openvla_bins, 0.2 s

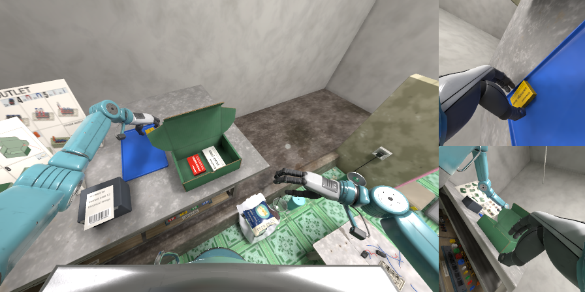R 204 128 466, -61 25 75, -67 -67 -32, 50, tips 15 14 124, 21 79 126, 4 80 125. L -344 -77 720, -20 41 89, -79 47 -39, 53, tips 15 -13 125, 21 -81 125, 4 -82 125. Base. Head 0 50. Camera 1392, 0 -64 -77

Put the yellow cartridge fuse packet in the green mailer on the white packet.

128 128 128 128 128 128 134 128 128 128 128 128 128 128 128 128 124 132 129 128 128 128 145 128 128 128 128 128 128 128 128 128 128 128 128 128 128
